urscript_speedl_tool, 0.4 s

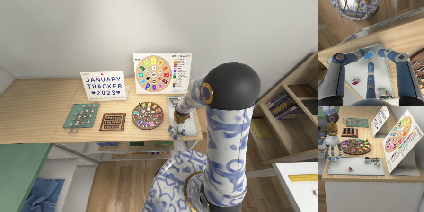R 110 711 298, 0 100 -1, -69 1 73, 35, tips 0 -25 147, 23 14 146, -22 13 147. Base. Camera 745, 0 82 57, 100 0 0

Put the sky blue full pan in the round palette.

speedl(in_tool([-0.001, 0.002, 0.023, 0.00, 0.00, 0.00]), a=5)
rq_move(215)
set_thumb([0.000, 0.009, -0.004])
set_index([-0.009, -0.006, -0.004])
set_middle([0.010, -0.007, -0.005])
set_base([0.000, 0.000, 0.000])
